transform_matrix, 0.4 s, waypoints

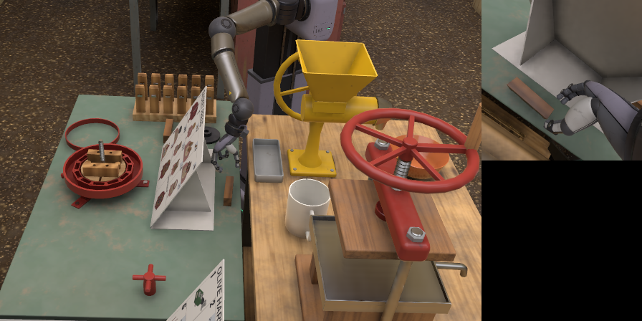R 386 -559 77, 39 14 -91, -50 -80 -34, 44, tips 12 11 104, 20 67 105, 5 67 105, -8 34 55. Base. Camera 1619 -1371 1225, -65 46 -60, 53 85 6
matrix: 0.771 -0.504 0.390 0.386 -0.590 -0.795 0.139 -0.559 0.240 -0.337 -0.910 0.077; gripper: 0.044; thumb: 0.012 0.011 0.104; index: 0.020 0.067 0.105; middle: 0.005 0.067 0.105; ring: -0.008 0.034 0.055
base: 0.000 0.000 0.000

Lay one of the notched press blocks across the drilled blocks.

matrix: 0.770 -0.503 0.394 0.402 -0.589 -0.797 0.134 -0.561 0.247 -0.335 -0.909 0.055
